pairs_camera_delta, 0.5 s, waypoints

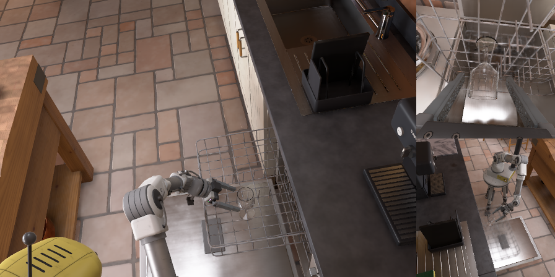R 100 230 1448, 78 33 53, -12 -75 65, 80. Camera 1386, -12 -64 -76

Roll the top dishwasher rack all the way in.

position x=-144 y=-9 z=+54 rotation rx=+1.0 ry=+3.7 rz=-9.5
